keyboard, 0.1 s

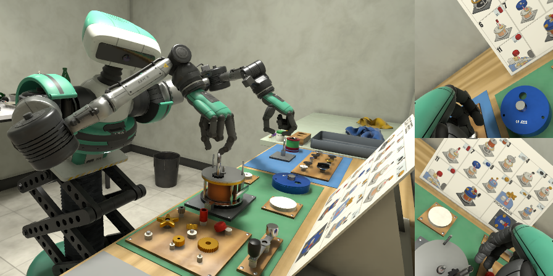R 31 200 698, 2 100 3, 85 -1 -52, 26, tips 16 26 124, 24 67 125, 7 67 125, -10 40 66, -22 39 59. L 236 223 932, 1 100 0, -90 1 44, 9, tips 18 -30 106, 18 -65 108, 7 -44 74, -10 -40 66, -21 -39 59. Base. Camera 356, 1 25 97, 100 -5 0

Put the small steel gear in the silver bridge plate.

R> a17 f10 s14 x4 middle 0 -1 0
